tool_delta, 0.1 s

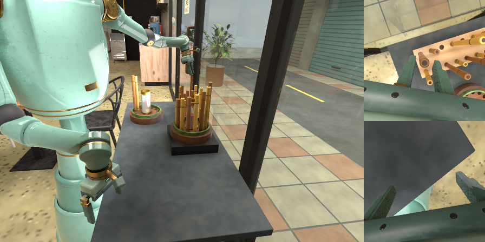R -219 510 444, 0 100 0, -38 0 -93, 110. L 77 309 1408, 31 94 -13, -36 0 -93, 31. Base. Camera 567, 1 44 90, 100 -3 0

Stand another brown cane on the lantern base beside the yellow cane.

R500500500 L495500515501500501500 B500500500
